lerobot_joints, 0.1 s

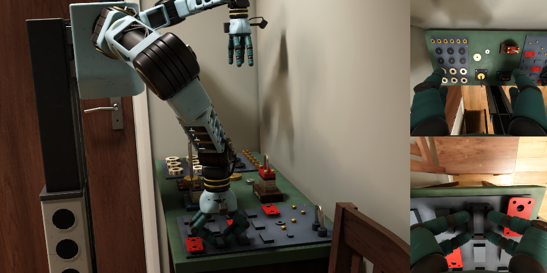R joints 62 73 -119 120 47 -50 -113, 266 -297 811, 0 0 -100, -100 2 0, 24, tips 19 -20 109, 19 20 109, -19 20 109, -19 -20 109. L joints 110 54 -94 108 -75 98 -36, 441 215 1193, 0 0 -100, 0 -100 0, 112, tips 19 66 131, 19 -66 131, -19 -66 131, -19 66 131. Torso joints 813. Base. Camera 99 -1387 1305, 13 97 -21, 99 -14 -5
{"right_j1.pos": 62.3, "right_j2.pos": 73.0, "right_j3.pos": -119.0, "right_j4.pos": 120.2, "right_j5.pos": 46.7, "right_j6.pos": -50.1, "right_j7.pos": -113.4, "right_grip.pos": 22, "right_thumb_x.pos": 18.6, "right_thumb_y.pos": -19.9, "right_thumb_z.pos": 108.9, "right_index_x.pos": 18.6, "right_index_y.pos": 20.3, "right_index_z.pos": 109.0, "right_middle_x.pos": -18.6, "right_middle_y.pos": 20.2, "right_middle_z.pos": 109.0, "right_ring_x.pos": -18.6, "right_ring_y.pos": -20.0, "right_ring_z.pos": 108.9, "left_j1.pos": 110.3, "left_j2.pos": 54.5, "left_j3.pos": -94.0, "left_j4.pos": 108.0, "left_j5.pos": -74.8, "left_j6.pos": 98.2, "left_j7.pos": -35.7, "left_grip.pos": 100, "left_thumb_x.pos": 18.6, "left_thumb_y.pos": 66.1, "left_thumb_z.pos": 131.0, "left_index_x.pos": 18.6, "left_index_y.pos": -66.1, "left_index_z.pos": 131.0, "left_middle_x.pos": -18.6, "left_middle_y.pos": -66.1, "left_middle_z.pos": 131.0, "left_ring_x.pos": -18.6, "left_ring_y.pos": 66.1, "left_ring_z.pos": 131.0, "t1.pos": 813.4, "forward.pos": 0.0, "left.pos": 0.0, "turn_left.pos": 0.0}

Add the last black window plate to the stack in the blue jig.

{"right_j1.pos": 62.4, "right_j2.pos": 72.8, "right_j3.pos": -118.9, "right_j4.pos": 120.5, "right_j5.pos": 46.6, "right_j6.pos": -50.5, "right_j7.pos": -113.0, "right_grip.pos": 8, "right_thumb_x.pos": 18.6, "right_thumb_y.pos": -15.9, "right_thumb_z.pos": 107.1, "right_index_x.pos": 18.6, "right_index_y.pos": 14.3, "right_index_z.pos": 106.2, "right_middle_x.pos": -18.6, "right_middle_y.pos": 13.7, "right_middle_z.pos": 106.0, "right_ring_x.pos": -18.6, "right_ring_y.pos": -14.0, "right_ring_z.pos": 106.0, "left_j1.pos": 110.3, "left_j2.pos": 54.4, "left_j3.pos": -94.0, "left_j4.pos": 108.0, "left_j5.pos": -74.8, "left_j6.pos": 98.2, "left_j7.pos": -35.7, "left_grip.pos": 100, "left_thumb_x.pos": 18.6, "left_thumb_y.pos": 66.1, "left_thumb_z.pos": 131.0, "left_index_x.pos": 18.6, "left_index_y.pos": -66.1, "left_index_z.pos": 131.0, "left_middle_x.pos": -18.6, "left_middle_y.pos": -66.1, "left_middle_z.pos": 131.0, "left_ring_x.pos": -18.6, "left_ring_y.pos": 66.1, "left_ring_z.pos": 131.0, "t1.pos": 813.3, "forward.pos": 0.0, "left.pos": 0.0, "turn_left.pos": 0.0}
